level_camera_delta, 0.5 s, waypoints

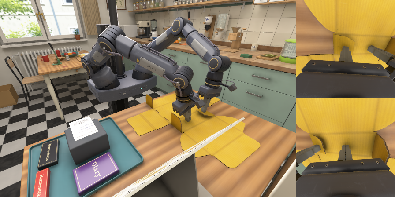R 175 403 527, 24 96 14, -82 28 -51, 0. L 265 391 581, -16 98 -10, -83 -18 -52, 0. Base. Camera 419, -1 49 87, 100 2 0

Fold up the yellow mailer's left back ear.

R499507500500500500505 L490500494502505495501 B500500500
